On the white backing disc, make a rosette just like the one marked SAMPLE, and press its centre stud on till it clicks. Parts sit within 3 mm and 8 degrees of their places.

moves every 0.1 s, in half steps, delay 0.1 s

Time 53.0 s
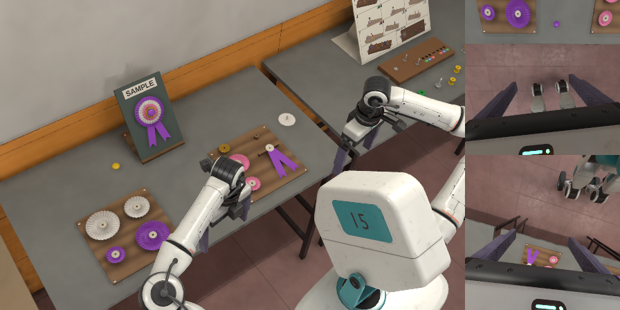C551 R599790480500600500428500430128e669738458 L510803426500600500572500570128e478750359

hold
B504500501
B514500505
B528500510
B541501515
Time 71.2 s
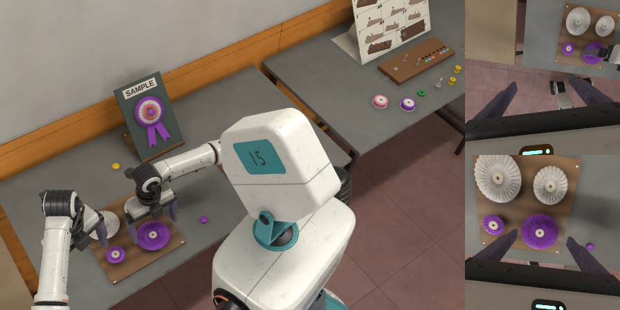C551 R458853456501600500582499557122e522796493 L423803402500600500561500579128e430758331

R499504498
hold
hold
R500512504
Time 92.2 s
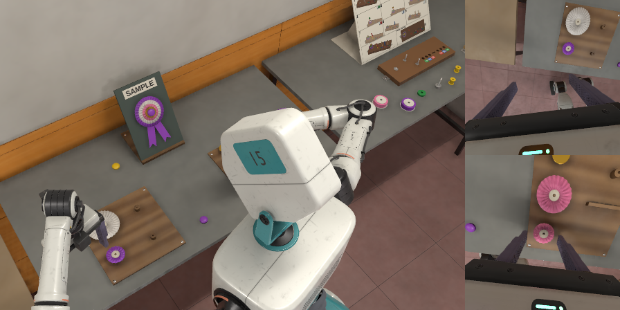C551 R534856505500600500582500558074e609784515 L423803403500600500561500579128e430759331

R499520503
R500512500
R500504500
hold
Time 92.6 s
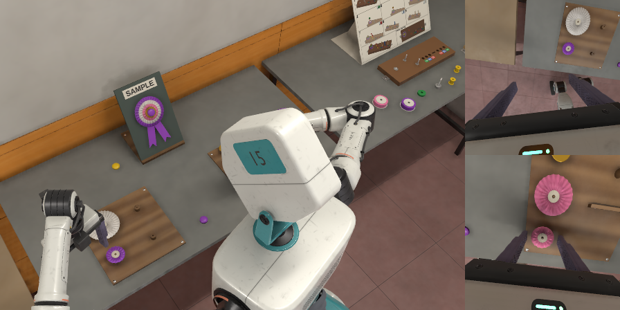C551 R534860506500600500582500558074e608785515 L423803403500600500561500579128e430759331

R500500500500500500474
hold
hold
hold
hold
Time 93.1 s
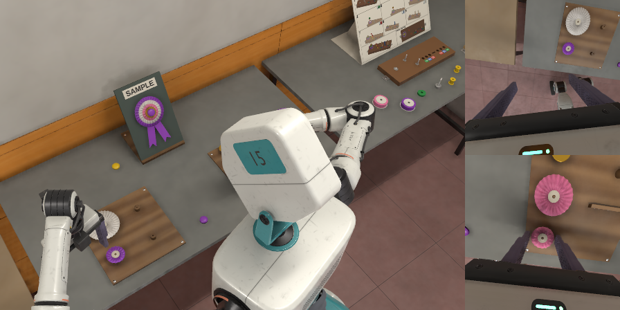C551 R534860506500600500582500558055e608785515 L423803403500600500561500579128e430759331

hold
R500494500
R500482500
R502468508500500500504
R515460529
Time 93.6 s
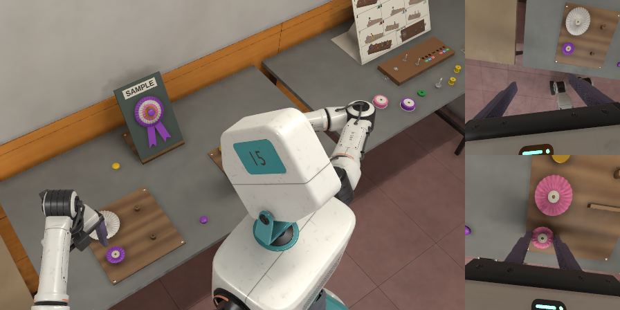C551 R534858506500600500582500558055e608785515 L423803403500600500561500579128e430759331

R524460553
R535474575
R539490586
R541498590
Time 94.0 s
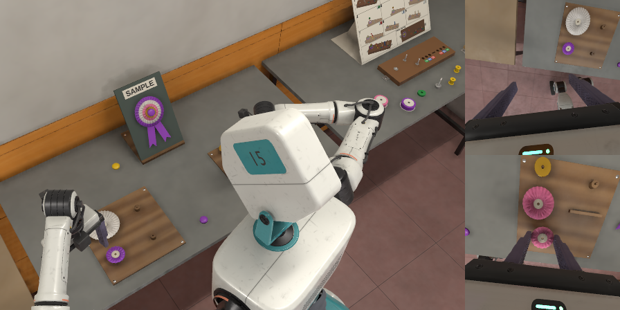C551 R539851517500600500582500558055e614780513 L423803403500600500561500579128e430759331

R542500591
R539500591
R539500591
R541500590
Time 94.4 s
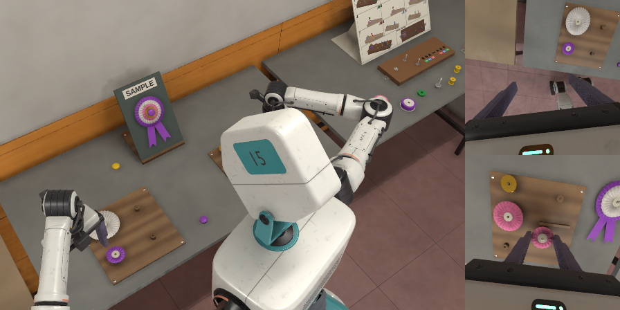C551 R548850537500600499582500558055e618778511 L423803403500600500561500579128e430759331

R541500590
R541500590
R540500592
R540500592
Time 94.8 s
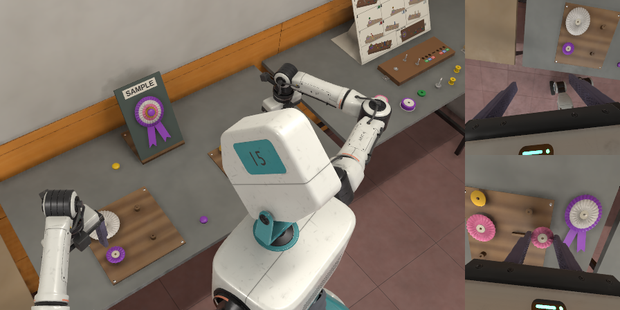C551 R557850558500600499582500558055e616779512 L423803403500600500561500579128e430759331

R538504589
R535512584
R531520572
R519528544
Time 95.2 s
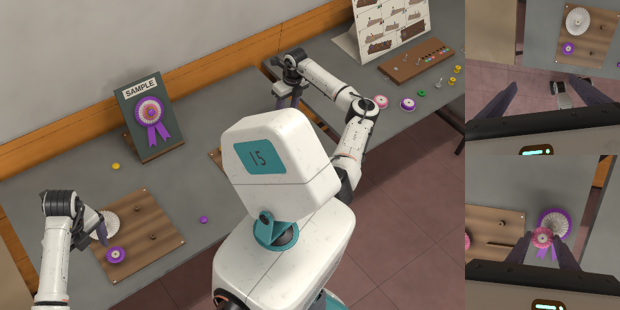C551 R566852577500600499582501558055e608783515 L423803403500600500561500579128e430759331

R508528521e483502507
R502516508
hold
hold
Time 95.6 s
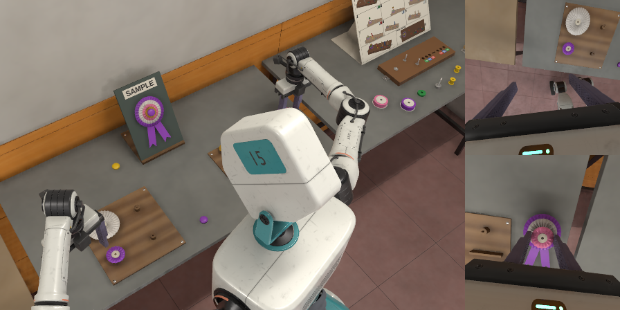C551 R569857584500600500582500558055e603784517 L423803403500600500561500579128e430758331

R497502499
R496504500
R497506502
R498508501
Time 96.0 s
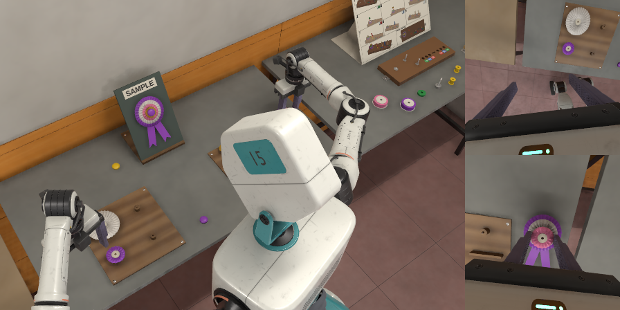C551 R568857584500600500582500558055e603784517 L423803403500600500561500579128e430759331

R500512500
R500512500
R498510501
R500510500
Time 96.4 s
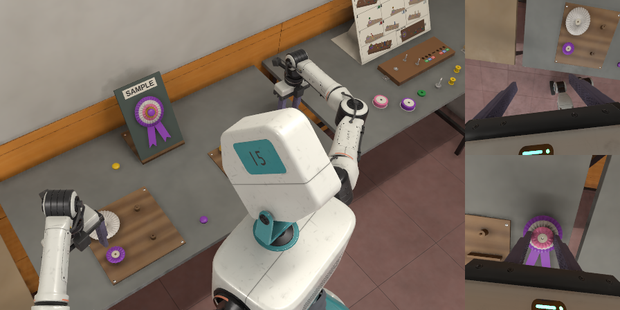C551 R568859584500600500582500558055e603785517 L423803403500600500561500579128e430759331

R500510500
hold
hold
hold
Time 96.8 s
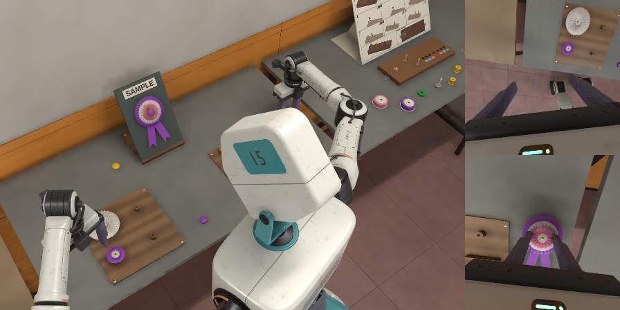C551 R568861584500600500582500558055e602785517 L423803403500600500561500579128e430759331

R500500500500500500510
hold
hold
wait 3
R500492500
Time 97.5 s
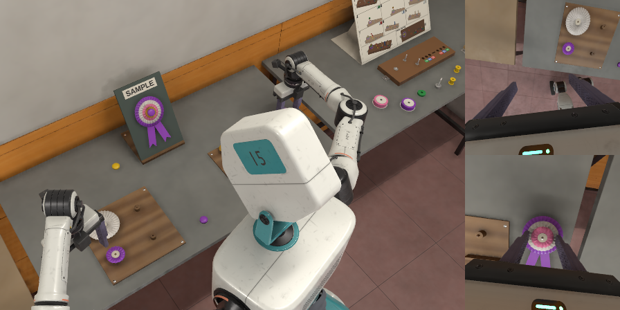C551 R568861584500600500582500558065e602785517 L423803403500600500561500579128e430759331

R500476500
R489460493500500500491
R465452476
R441460458
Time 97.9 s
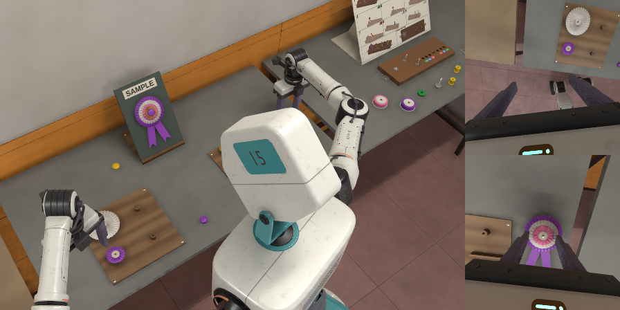C551 R567856583500600500582500558065e603784517 L423803403500600500561500579128e430759331

R424478445
R415492439
R412498438
R411500439
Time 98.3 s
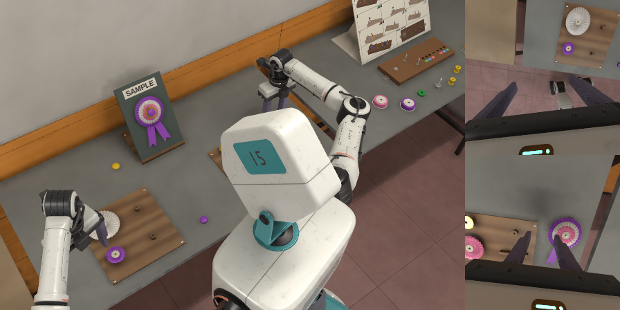C551 R551850572501600501582499558056e603783517 L423803403500600500561500579128e430759331

R411500439
R411502436
R412502438
R413502440
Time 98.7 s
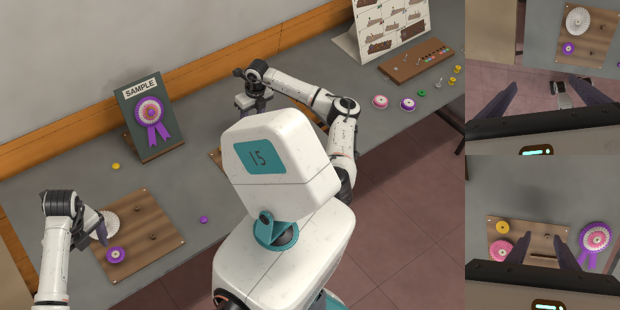C551 R531850558500600501582499558056e596786519 L423803403500600500561500579128e430759331

R416506440
R431514450
R456524468
R476524484
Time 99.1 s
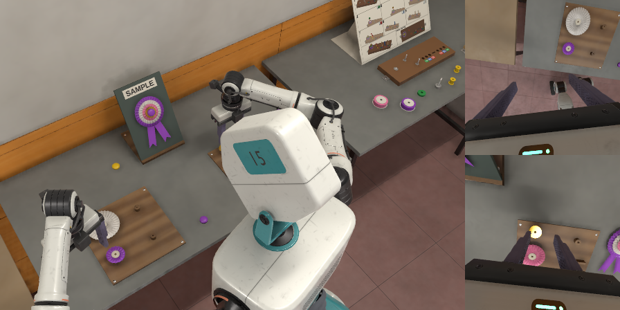C551 R514852545501600500582499558056e584790520 L423803403500600500561500579128e430758331

hold
hold
R500500500
hold
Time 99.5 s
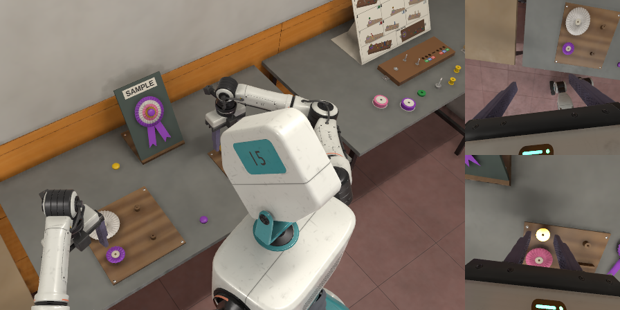C551 R511855543500600500582500558056e582791520 L423803403500600500561500579128e430759331

R500506500
R501518502
R504526502
R501522502
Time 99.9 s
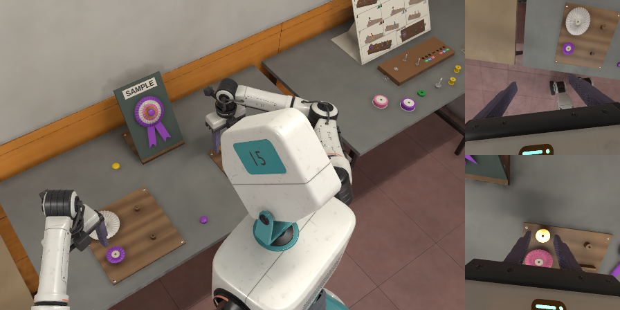C551 R511858543500600500582500558056e582792520 L423803403500600500561500579128e430759331

R501514502
R500506500
hold
R500500500500500500474
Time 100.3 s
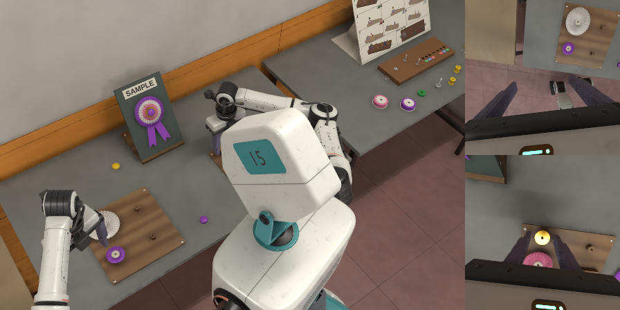C551 R511860543500600500582500558056e582793520 L423803403500600500561500579128e430759331

hold
hold
hold
hold
hold
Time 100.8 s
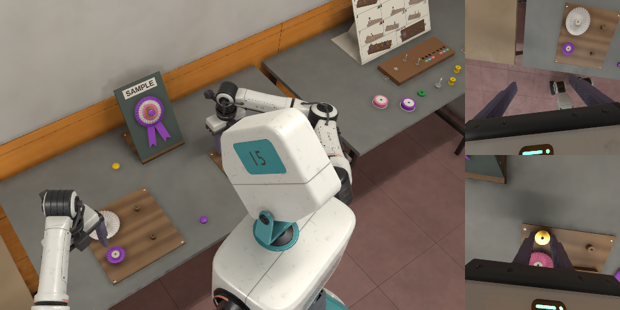C551 R511860543500600500582500558037e582793520 L423803403500600500561500579128e430759331

R500498500
R500484500500500500504
R504468502
R525458518
R552458537
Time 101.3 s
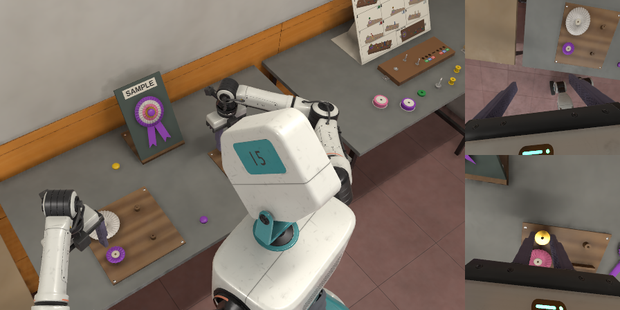C551 R512856544500600500582500558037e582792520 L423803403500600500561500579128e430759331

R573472550
R583488558
R587498560
R589500561
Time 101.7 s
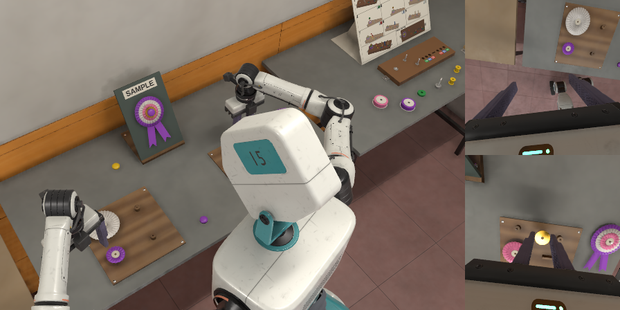C551 R528850556500600500582500558037e593787519 L423803403500600500561500579128e430759331

R589500561
R589500561
R588500562
R588502562
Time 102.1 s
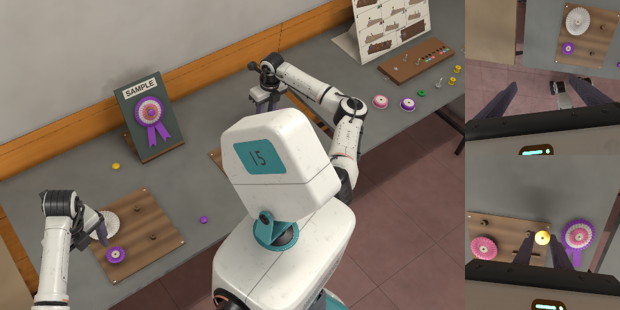C551 R548850570500600500582500558037e602785518 L423803403500600500561500579128e430759331

R586508559
R579514556
R554524540
R526532520
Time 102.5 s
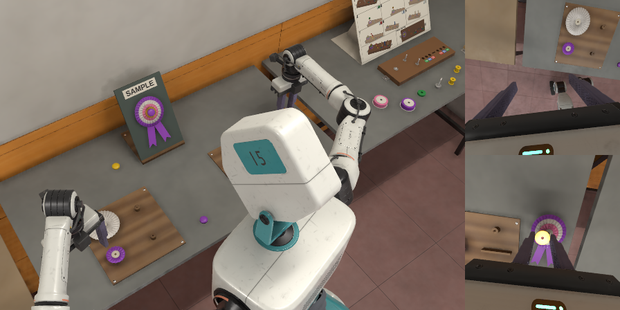C551 R566853582500600499582501558037e604784517 L423803403500600500561500579128e430759331

R510524506
hold
hold
hold
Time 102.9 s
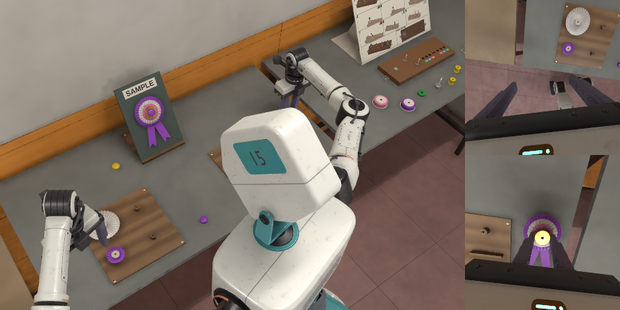C551 R569857583500600500582500558037e603785517 L423803403500600500561500579128e430759331

R498500501
R497502502
R497504502
R499508503
R499512503
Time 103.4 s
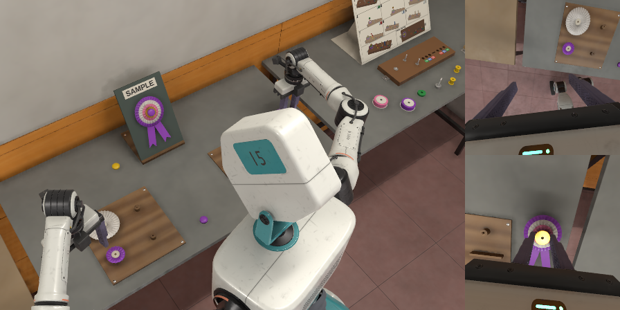C551 R568857584500600500582500558037e602785517 L423803403500600500561500579128e430759331

R498512501
R499510498
hold
hold
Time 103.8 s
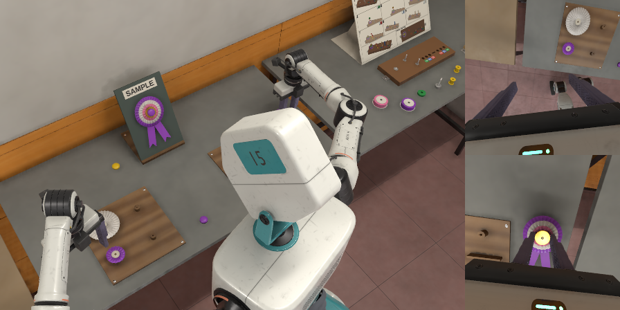C551 R568860584500600500582500558037e602786517 L423803403500600500561500579128e430759331

R500502500
hold
R500500500
hold
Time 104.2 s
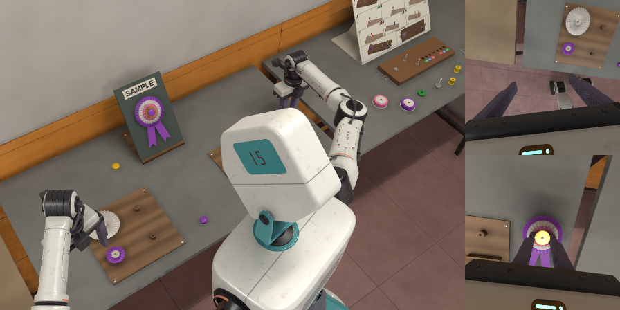C551 R568860584500600500582500558037e602786517 L423803403500600500561500579128e430759331

R500500500500500500510
R500500500
hold
hold
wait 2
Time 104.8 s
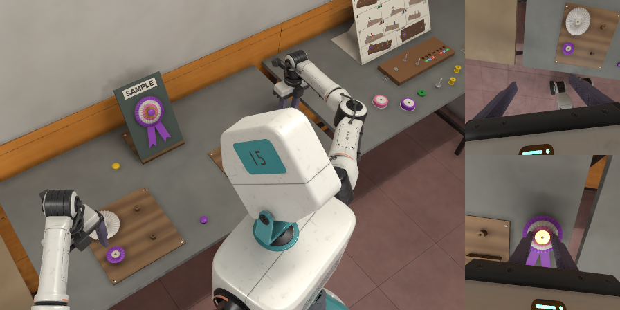C551 R568860584500600500582500558047e602786517 L423803403500600500561500579128e430759331

R500492500500500500497
R500478500
R494466490
R478458467
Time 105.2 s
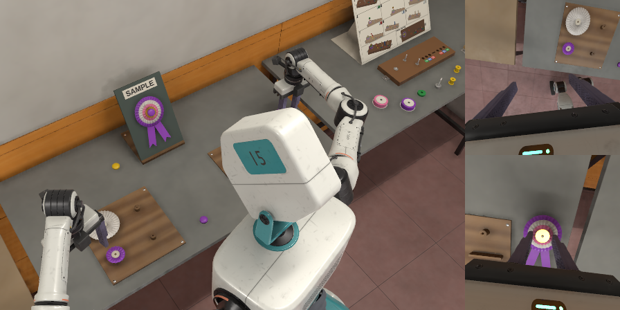C551 R568857584500600500582500558047e602785517 L423803403500600500561500579128e430759331

R462462443
R452480426
R446494416
R444500412
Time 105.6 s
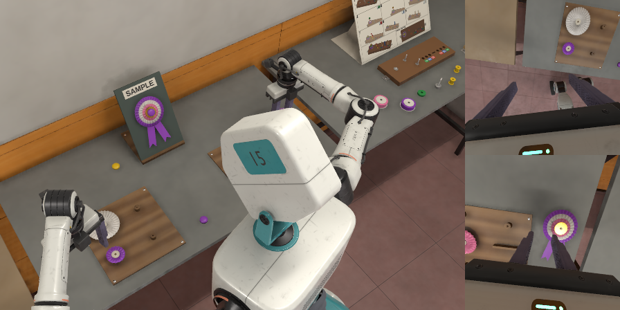C551 R559850570501600501582499558044e609782515 L423803403500600500561500579128e430759331

R442502413
R442502413
R442500413e495498503
R443500415e491496505
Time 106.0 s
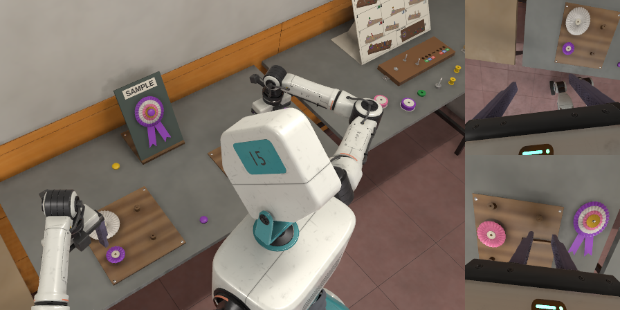C551 R546850551501600501582499558044e612781514 L423803403500600500561500579128e430759331

R443500415e483504507
R442502413e476514510
R442502413
R445500414498500501500
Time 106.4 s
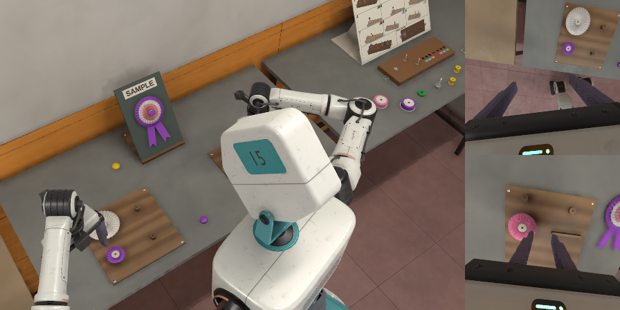C551 R534850532501600501582499558044e608782516 L423803403500600500561500579128e430758331

R445500414
R444500417
R443500415
R445500414
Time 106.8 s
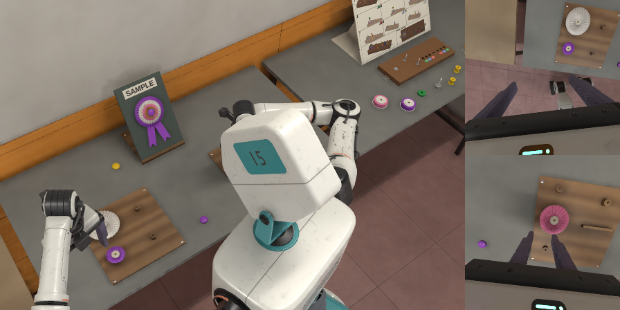C551 R521850513500600501582500558044e598787518 L423803403500600500561500579128e430758331

R443500415
R443500415
R443500415
R443502415
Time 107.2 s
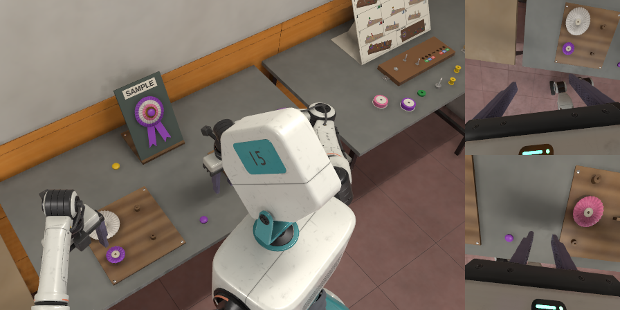C551 R509850493500600500582500558044e581793520 L423803403500600500561500579128e430758331

R445508419
R451518424
R462528439e443516482
R478536467
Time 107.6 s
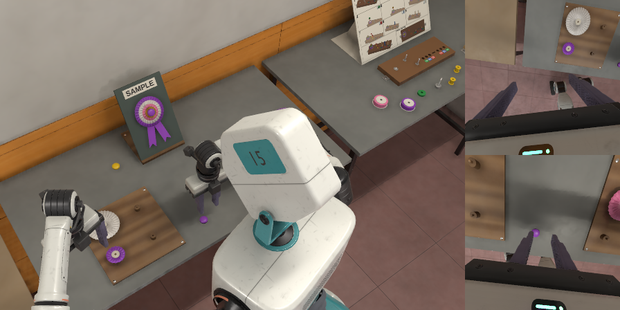C551 R497853476500600500582499558044e561799516 L423803403500600500561500579128e430758331

R491530489
R499516498
hold
hold
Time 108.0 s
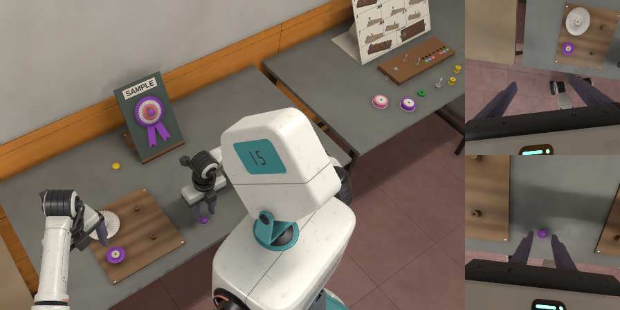C551 R495858473500600500582500558044e557801514 L423803403500600500561500579128e430758331

hold
R500514500
R499528503
R499530503
R498522501
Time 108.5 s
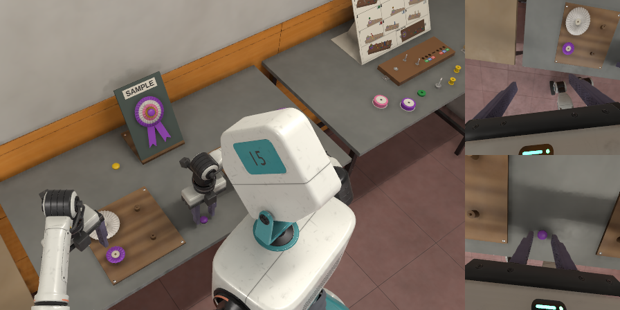C551 R495862473500600500582500558044e558802514 L423803403500600500561500579128e430758331

hold
R500502500
R500500500500500500474
hold
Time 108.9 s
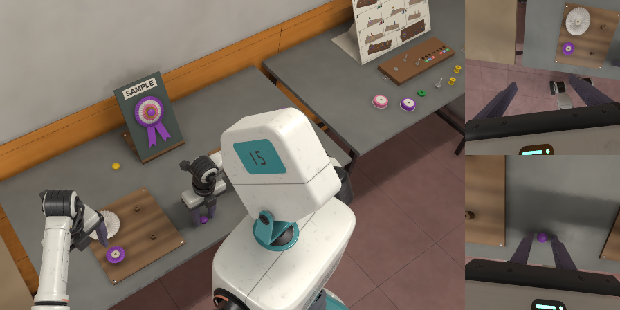C551 R495864473500600500582500558044e558803514 L423803403500600500561500579128e430758331

hold
hold
hold
hold
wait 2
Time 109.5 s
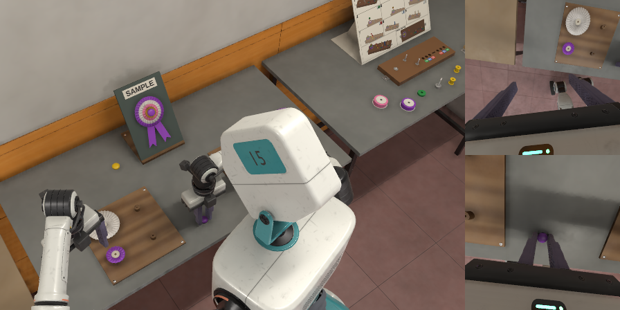C551 R495864473500600500582500558025e558803513 L423803403500600500561500579128e430758331

R500498500
R500484500
R501468502
R510448513
R520438530
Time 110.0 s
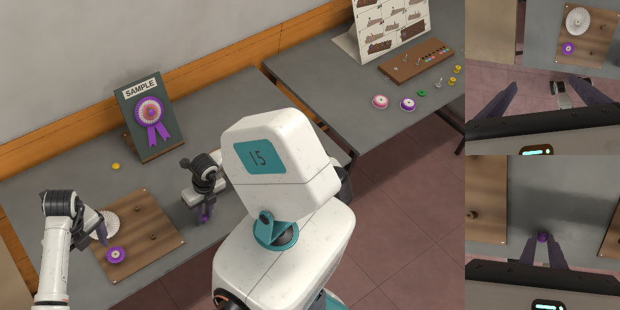C551 R495861473500600500582500558025e558802514 L423803403500600500561500579128e430758331

R537452555
R551476575
R556492583
R557498585
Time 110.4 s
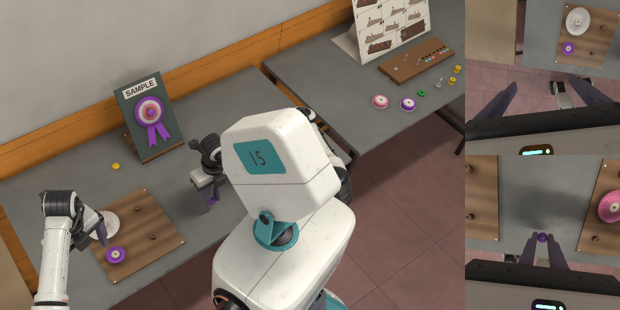C551 R503851485500600500582500558025e569796518 L423803403500600500561500579128e430759331

R558500587
R558500587
R557500585
R558500587
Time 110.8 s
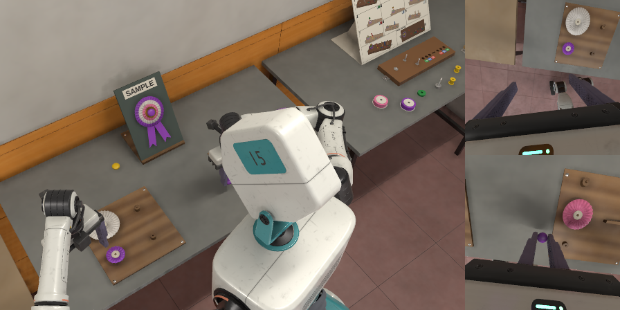C551 R516850504500600500582500558025e589791519 L423803403500600500561500579128e430759331

R557500585
R557500585
R558500587
R558500587
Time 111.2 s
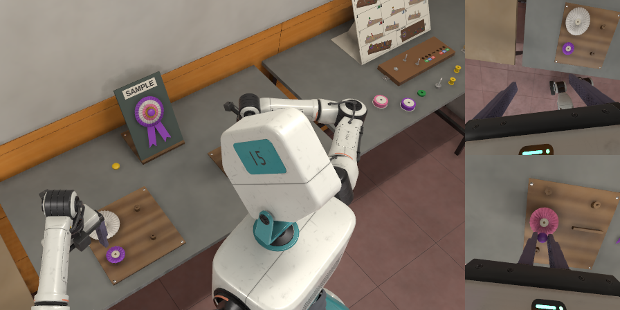C551 R528850523500600500582500558025e603785517 L423803403500600500561500579128e430759331

R557500585
R555500586
R556500588
R558500587
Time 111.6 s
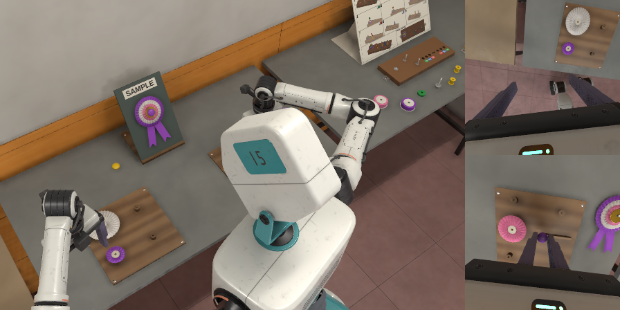C551 R541850543500600499582500558025e611782514 L423803403500600500561500579128e430759331

R558500587
R557500585
R557500585
R557502585
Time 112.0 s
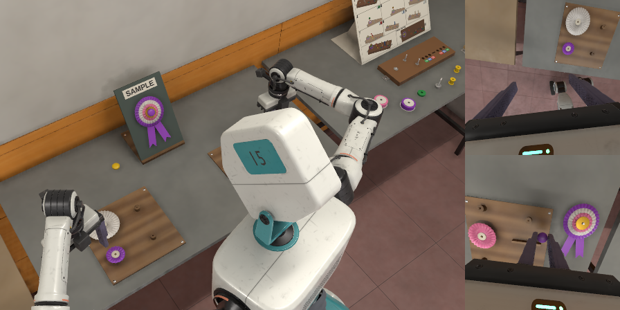C551 R554850562500600499582501558025e611781514 L423803403500600500561500579128e430758331

R553508582
R546514575e468502512
R532524551e475506508
R516528528e482510506
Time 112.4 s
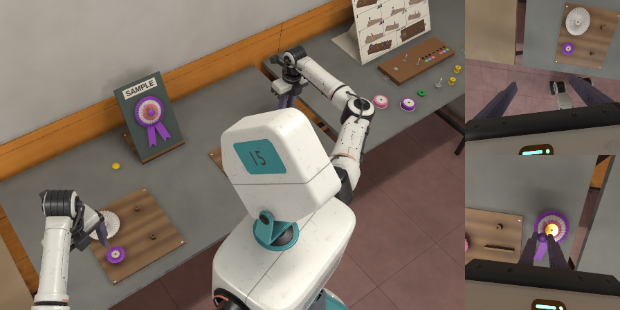C551 R566852580500600499582501558025e605783517 L423803403500600500561500579128e430759331

R506520510
R499506503
hold
hold
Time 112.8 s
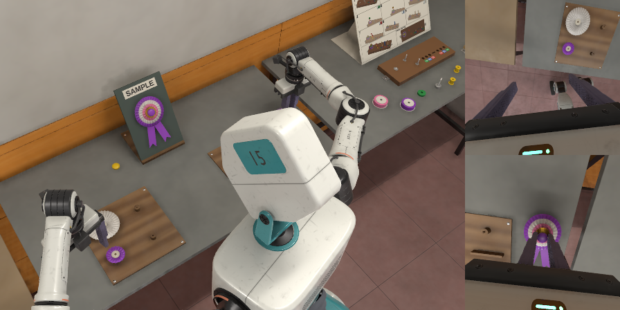C551 R568856584500600500582500558025e603784517 L423803403500600500561500579128e430758331

R498502501
R497504502
R497506502
R499510503
R501512502
